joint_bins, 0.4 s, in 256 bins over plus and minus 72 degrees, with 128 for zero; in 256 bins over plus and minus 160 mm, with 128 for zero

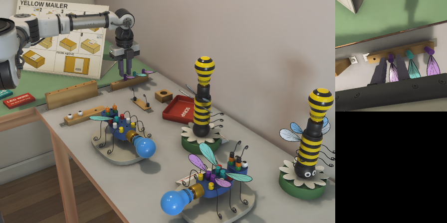R joints -65 86 93 76 -83 -87 81, 785 289 824, 1 7 -100, 100 -5 0, 22. Torso joints 616. Base. Camera 31 -945 1493, 53 68 -51, 79 -62 0

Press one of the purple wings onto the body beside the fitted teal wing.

128 127 128 128 129 128 128 50 128 128 128 128
